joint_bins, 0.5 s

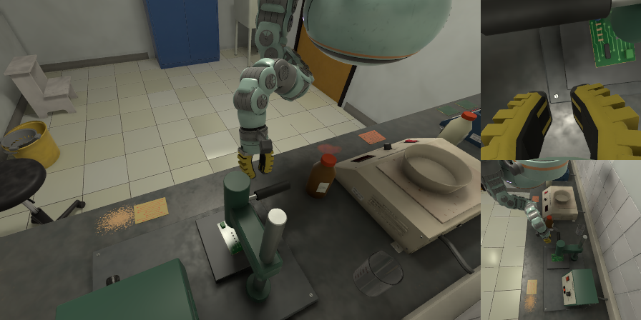R joints -82 6 -30 31 -52 -39 -72, 194 365 195, -22 25 -94, 75 66 0, 20. Torso joints 730. Camera 136 770 640, 18 -68 -71, -96 -28 3

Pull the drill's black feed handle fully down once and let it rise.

131 127 128 127 132 130 129 53 165
